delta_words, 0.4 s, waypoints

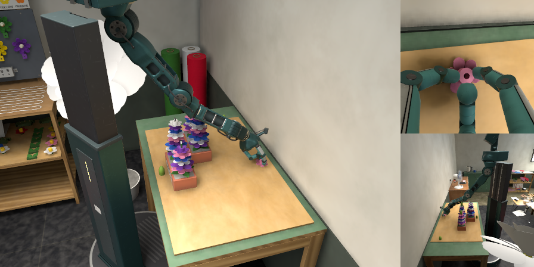R 268 955 1211, 49 85 -19, -35 0 -94, 23, tips 0 -21 143, 15 9 156, 19 -11 99. Base. Camera 1731, -1 55 84, 100 1 0

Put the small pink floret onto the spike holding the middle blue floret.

R right 1 up 76 away 5 tipaway 2 ccw 15 close 15t500505497i496498498m500500500 B500500500
